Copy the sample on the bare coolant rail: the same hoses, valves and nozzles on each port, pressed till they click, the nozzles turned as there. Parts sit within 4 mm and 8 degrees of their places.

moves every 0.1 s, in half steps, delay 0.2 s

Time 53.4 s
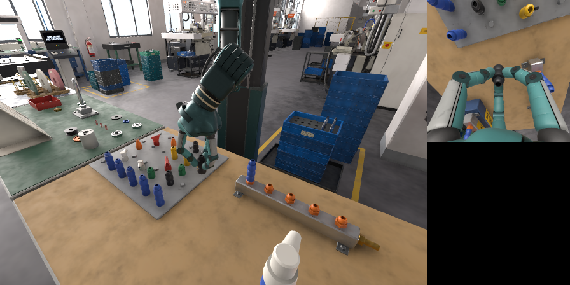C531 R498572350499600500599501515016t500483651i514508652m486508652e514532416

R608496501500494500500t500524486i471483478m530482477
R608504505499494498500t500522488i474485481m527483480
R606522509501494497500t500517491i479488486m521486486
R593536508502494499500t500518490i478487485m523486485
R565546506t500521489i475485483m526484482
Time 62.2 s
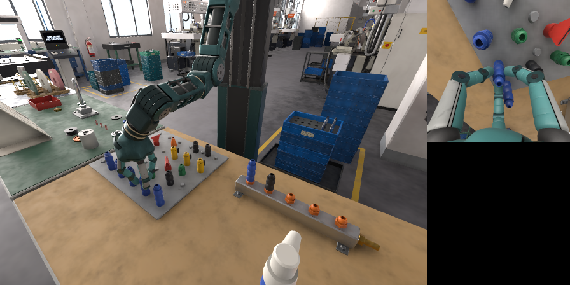C531 R448594356500600500600500506021t500482653i516509653m482510653e495530416

Rt500506497i492495496m507496496
Rt500517491i480488487m519489488
Rt500521489i475485483m523487484
Rt500519490i476486484
hold
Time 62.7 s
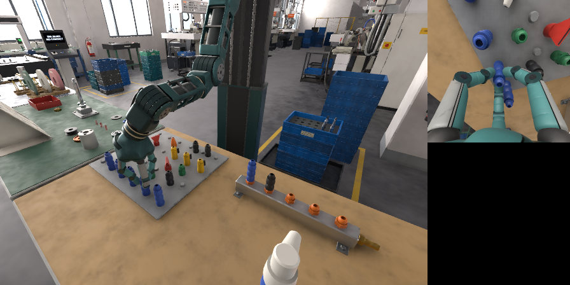C531 R448594356500600500600500506016t500485652i514508652m485509652e495530416

R500488500
R500466500
R502438499
R504414499
R519408492t500520489i475485483m523486484
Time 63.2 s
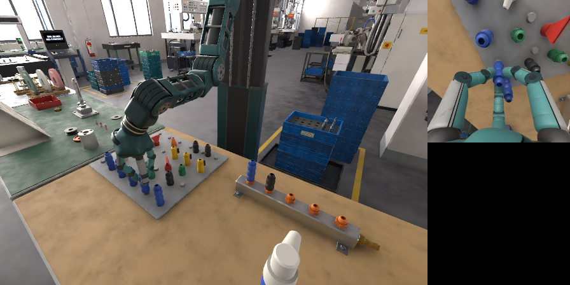C531 R448587356500600500600500506016t500485652i514508652m485509652e495530417

R547418480500498500500t500522487i472484480m526485481
R572440470502496499500t500525485i470482477m529483478
R590466465502496499500i469481475m530483477
R599486463502496499500
R601496464500494500500t500523487i471483479m527484481
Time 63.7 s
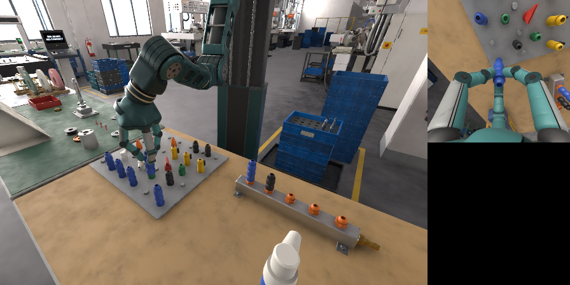C531 R459569352500600499600500508015t500485652i514508652m485508652e498530414

R601502467500494500500t500518490i477486485m522487486
R602508471502494499500i477486485
R602510476i477486485
R603510480499496498500i477486485
R605510483499494498500
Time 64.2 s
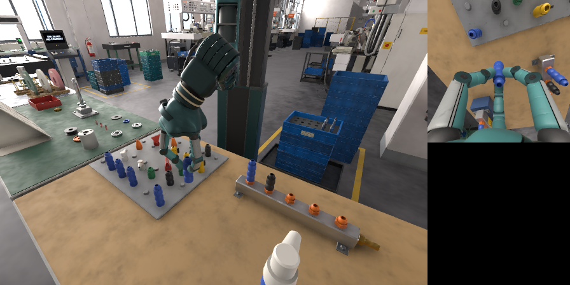C531 R489570343499600500599501513016t500485652i514508652m485509652e510528409

R606510488499494498500
R605510493500494500500
R605510498502494499500
R605510501501496497500
R604510503499496498500
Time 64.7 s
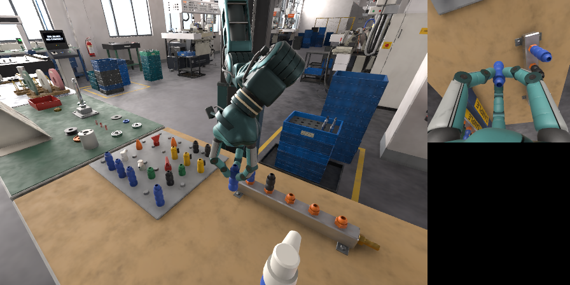C531 R518573340499600500598501518016t500485652i514508652m485509652e522526407

R605510508500494500500
R607510511502494499500
R594508510i477485485m522487486
R572506509499498498500t500520489i476485483m523486484
R543504507499498498500t500518490i477485484m522487485
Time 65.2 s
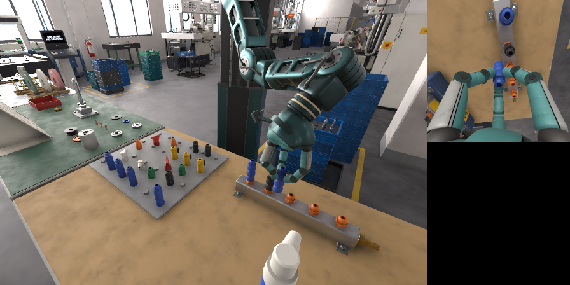C531 R543575341499600500598500522016t500485652i514508652m485509652e532523405

R518502502i477485485m522487486
Ri478485485
Ri478485485
Ri478485485
Ri478485485
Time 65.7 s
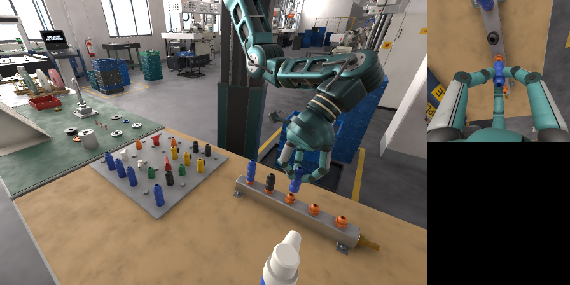C531 R551576342500600500597500523016t500485652i514508652m485509652e537521405

R500502500i478485485
R498516501502500499500i478485485
R498528501503500498500i478485485
R497528499i478485485
R500522500i478485485
R500518500i478485485
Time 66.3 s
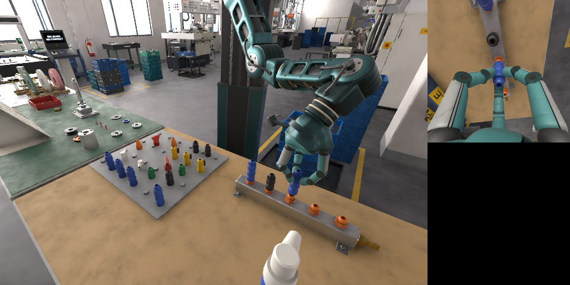C531 R551579343501600501597499523016t500485652i514508652m485509652e537521404

R501514502i478485485
R498512501i478485485
R498512501i478485485
R498514501t500519489i476484483m523486484
R498516501t500522488i473482481m526484482
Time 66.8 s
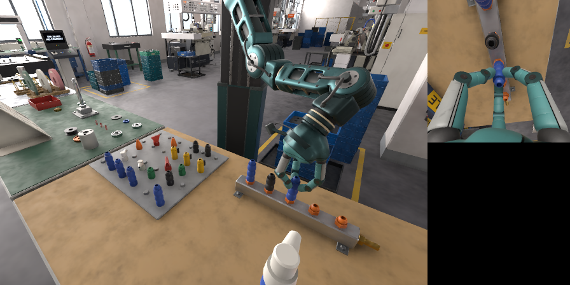C531 R551584342501600501597499523016t500485652i514508652m485509652e537521404

Rt500524486i471481477m529483479
Rt500525485i470480476m530482477
Ri470480476
Ri470480476
R501502497500500500500i470480476
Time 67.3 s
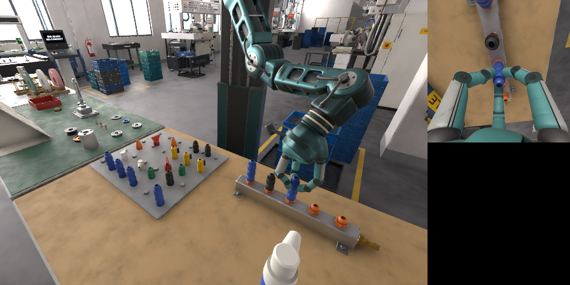C531 R551584343501600500597499523015t500485652i514508652m485508651e537521404

Ri470480476
Ri470480476
Ri470480476
R500500500i470480476
Ri470480476
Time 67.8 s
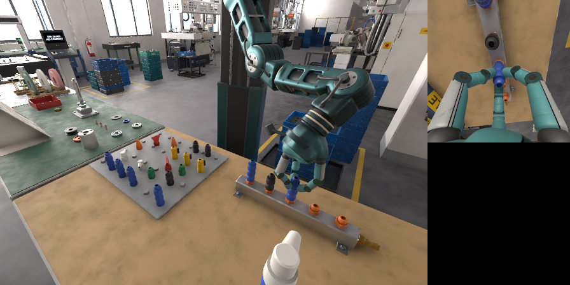C531 R551584343501600500597499523015t500485652i514508652m485508652e537521404

Ri470480476
Ri470480476
Ri470480476
R500500500i470480476
Ri470480476
Ri470480476
Ri470480476
Rt500514493i482488489m518489490
Rt500501499i498499499m502499499
Rt500499500i501500500m499500500
Rt500499500i501501500m499500500
Rt500499500i501501500m499501500
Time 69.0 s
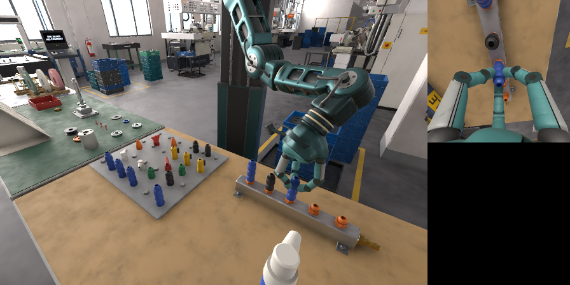C531 R551584343501600500597499523018t500483652i515509652m484509652e537522405

Rt500498499i501501499m498501499
Rt500493500i506503500m494503500
Rt500493500
Rm497502501
hold
R500490500
R500468500503500501500
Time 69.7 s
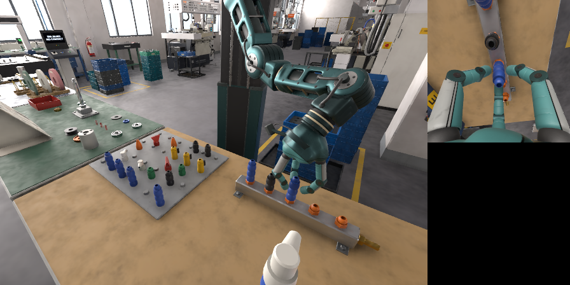C531 R551584343501600500597499523033t500475652i522512653m478513653e537522405

R493442500
R479420505500498500500
R456424513500496500500
R424450523500496500500
R401480529500494500500
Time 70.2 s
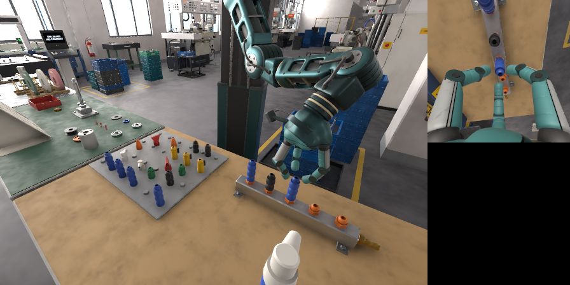C531 R549573343501600501597499523034t500475652i522513653m478513653e536522405

R392502531501494502500
R392514531501494502500
R397522530501494502500
R398526529498494501500
R397528530498494501500
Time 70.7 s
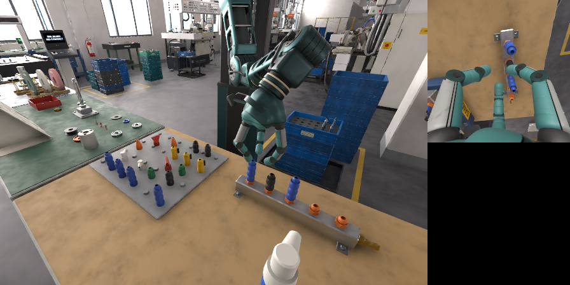C531 R522568351501600501596498529034t500475652i522513653m478513653e521532417

R397528530499494503500
R397528530499494503500
R397526530498494501500
R400526530498494501500
R398526529498494501500
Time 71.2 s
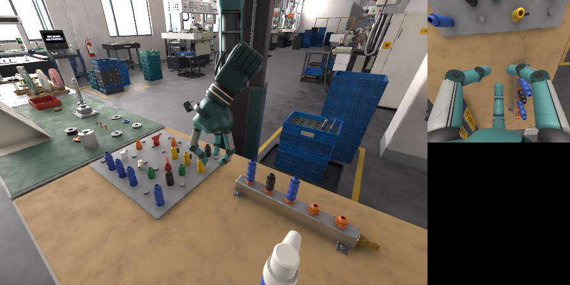C531 R494575359501600500594499534034t500475652i522513653m478513653e511536429

R398528529499494503500
R409526526499496503500
R430520522498496501500
R453512513
R477504506
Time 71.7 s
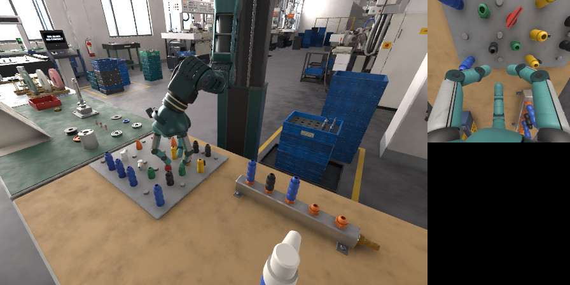C531 R468582366501600500592499539034t500475652i522513653m478513653e506537434

R496500501501500502500
hold
hold
hold
R500520500
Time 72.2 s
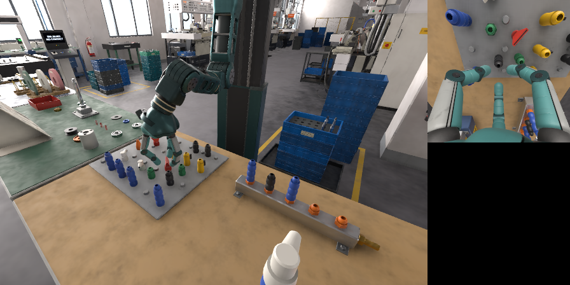C531 R464583367500600500592500540034t500475652i522513653m478513653e505537434

R501538502
R501546502
R502544499
R500544500
R500542500
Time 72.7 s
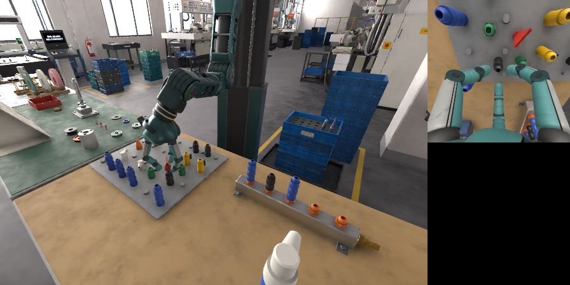C531 R464591367500600500592500540034t500475652i522513653m478513653e506538435

R500532500
R500520500
R500510500
hold
hold
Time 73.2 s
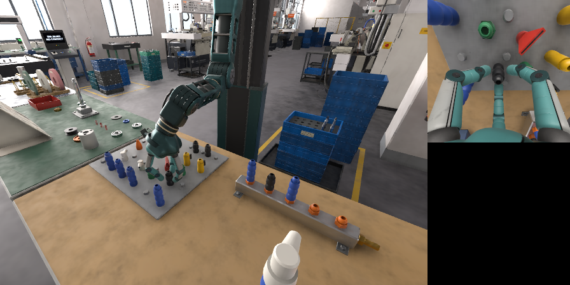C531 R464599367500600500592500540034t500475652i522513653m478513653e506538435

Rt500502501i497498500m503498500
Rt500504501i495497500m505497500
Rt500504500m505497500
Rt500506500i495497500m505497500
Rt500506500i495497500m505497500
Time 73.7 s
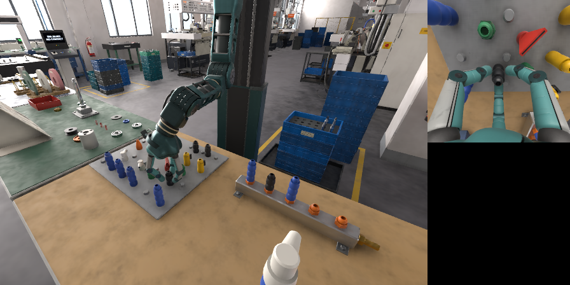C531 R464599367500600500592500540027t500478653i519511653m481511653e506538435

Rt500505500i495497500m505497500
Rt500505498i494497497m506496497
Rt500514492i482489488m519489488
Rt500523486i471484478m529483478
Rt500526484i469482476m531482475
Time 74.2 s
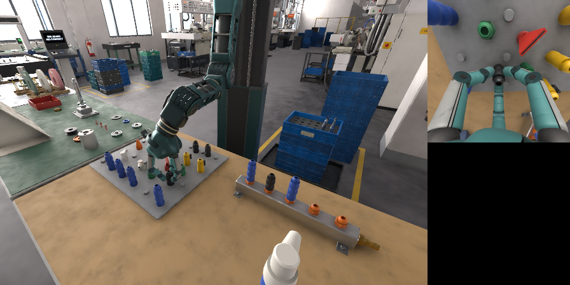C531 R464599367500600500592500540018t500482653i515509653m485508653e506538435

Rt500525485
R502496499
R504484495
R513470486
R535466463500498500500
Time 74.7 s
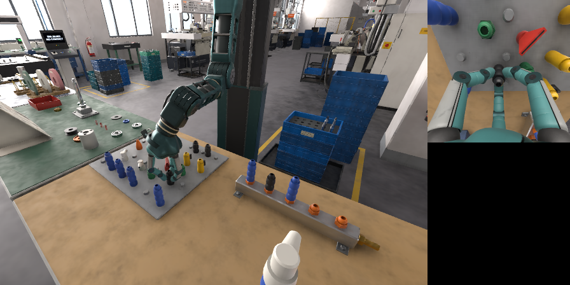C531 R465598367500600500592500539015t500484652i514508652m486508652e506538435

R557470439
R571474427500498500500
R574474427
R575474433500498500500
R578472437
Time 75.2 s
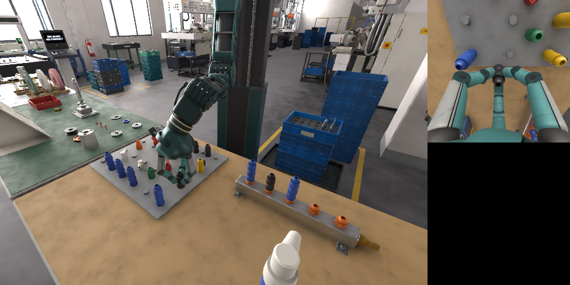C531 R479590352500600500591500541015t500484652i514508652m486508652e507535425

R581472442499498498500
R583472445499496498500
R588472451
R590472457502498499500
R594472467502498499500
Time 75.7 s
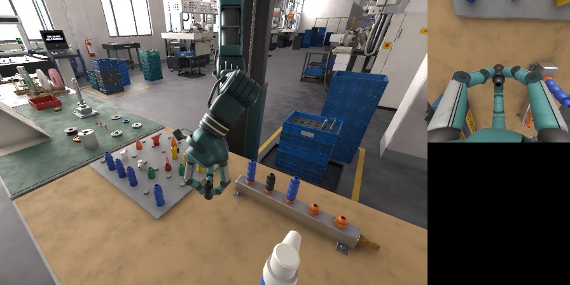C531 R499584338500600499590501543015t500484652i514508652m486508652e512531413

R597472475
R598472483499498498500
R600472490500496500500
R600474497500496500500
R600478501
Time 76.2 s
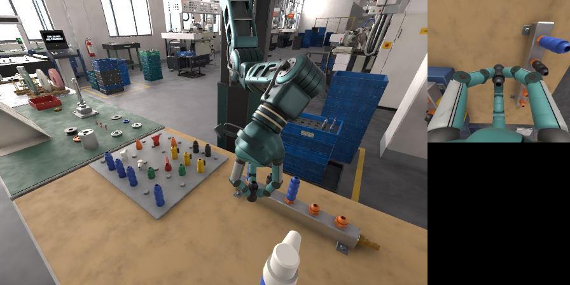C531 R527575331500600500589500545015t500484652i514508652m486508652e526523402

R601484506
R602494510502498499500
R600510511
R590528514500498500500
R560540510499498498500
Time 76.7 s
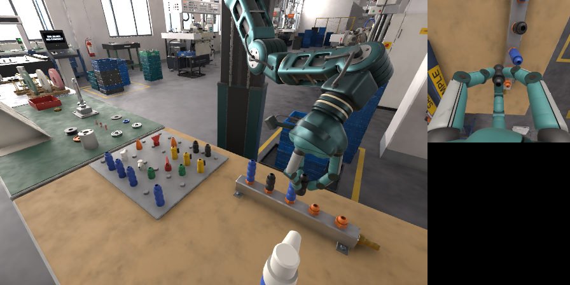C531 R552572332500600500589500546015t500484652i514508652m486508652e537518399

R529542504
R508528502
hold
hold
hold
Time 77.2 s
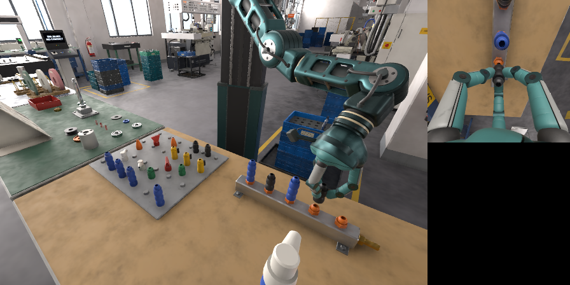C531 R563581334500600500588500547015t500484652i514508652m486508652e545513398

R500514500
R500528500
R499528498
R499522498
R500516500
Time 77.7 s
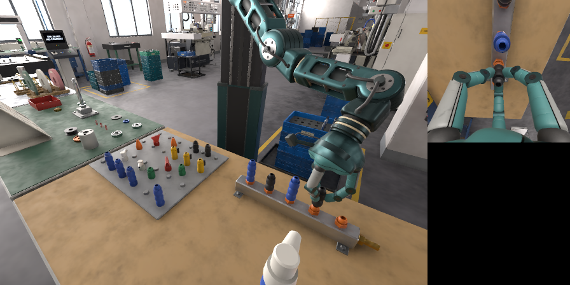C531 R563585334500600500588500547015t500484652i514508652m486508652e545511397

R501514502
R501514502
R498512501
R498512501
R498514501
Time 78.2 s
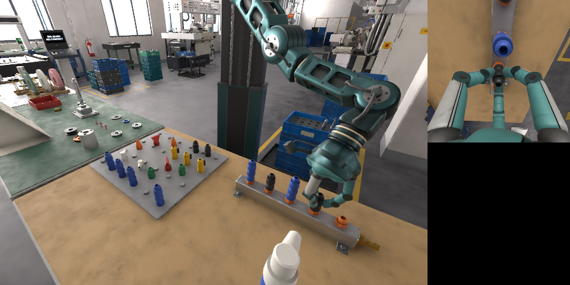C531 R563589334500600500588500547015t500484652i514508652m487508652e546509395

R498514501
hold
hold
R502502496500500500500
hold
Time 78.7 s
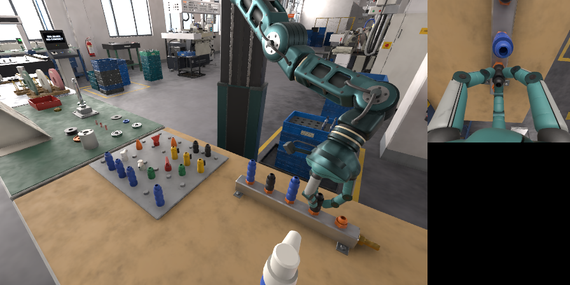C531 R563589334500600499588500547015t500484652i514508652m487508652e546509395

hold
hold
R502500499500500500500
hold
R501502497
hold
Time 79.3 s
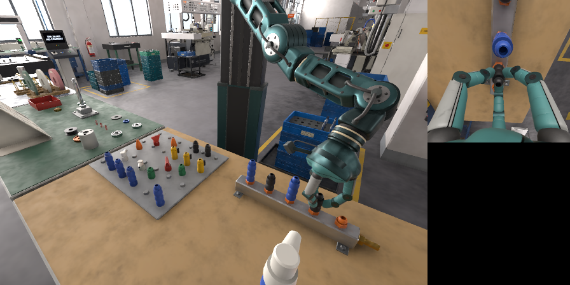C531 R563589334500600499588500547015t500484652i514508652m487508652e546509395

Rt500523486i471483478m529483478
Rt500512494i485491491m515491491
Rt500499500i500500501m501500500
Ri501500500m499500500
Rt500499500i501500500m499501500
Rt500499499i501501499m499501499
Rt500497500i502501500m498501500
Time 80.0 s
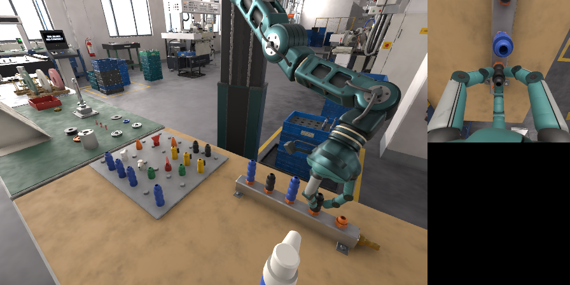C531 R563589334500600499588500547019t500482652i516509653m485509652e546509395

R500500500t500493500i505503500m494504500
Rt500495501i506503500
Ri504502500
hold
R500486500
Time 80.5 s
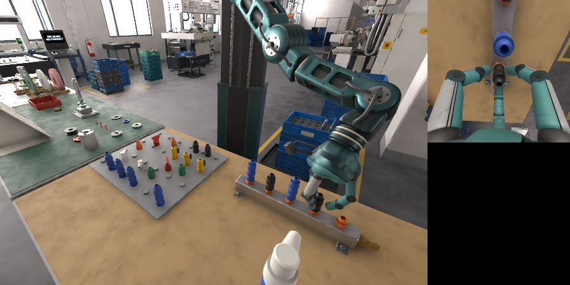C531 R563589333500600499588500547033t500475652i522513652m479512652e546509395

R498464501
R489438505500498500500
R477416513
R454422525501496502500
R426448537501492502500
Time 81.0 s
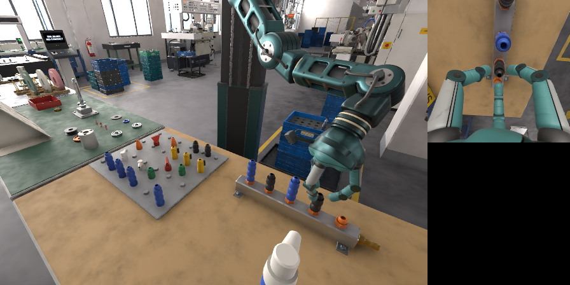C531 R561577334500600499588500548033t500475653i522513652m478512652e543516400

R408478546503490501500
R400496549502488499500
R399508550500488500500
R400514549501490502500
R403518550501490502500
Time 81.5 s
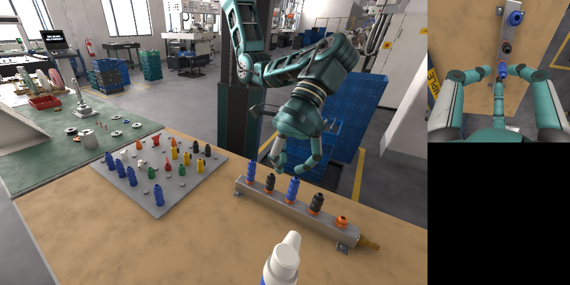C531 R538570346501600499583500556033t500475653i522513652m478512652e528530415

R405520549501490502500
R403520550501490502500
R402520548501490502500
R402520548500488500500
R404520547500488500500
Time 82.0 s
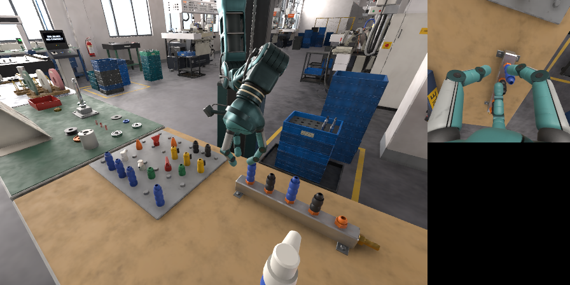C531 R515575358500600500578500563033t500475653i522513652m478512652e517536429

R405520549500490500500
R405518549499490503500
R405518549499490503500
R405520549499490503500
R416516541500492500500
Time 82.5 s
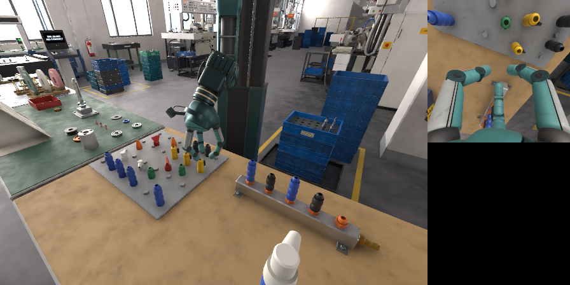C531 R486580372500600500570500571033t500475653i522513652m478512652e511539447

R437512532500492500500
R460508520
R484504509
hold
hold
